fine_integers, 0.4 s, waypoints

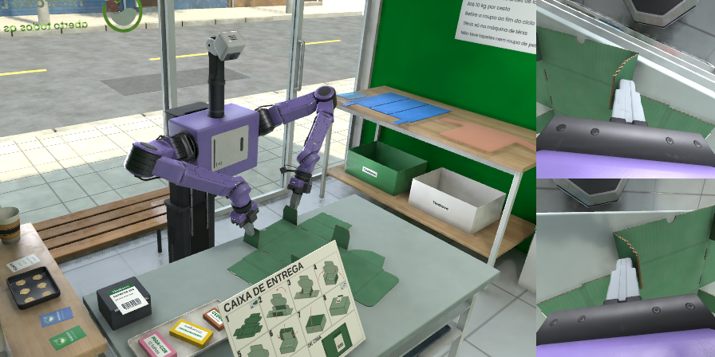R 362 -124 66, 0 34 -94, 0 94 34, 0. L 363 124 65, 0 -34 -94, 0 94 -34, 0. Base. Camera 1353 -1212 1001, -58 69 -44, 75 66 5
36198,-12404,6554,-3,-30941,-5411,0,36327,12397,6544,-27,30902,-5486,0,0,0,0

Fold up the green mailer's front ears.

36133,-7796,3332,7,-30822,-6064,0,36273,7809,3420,-19,30758,-6152,0,-1,0,2
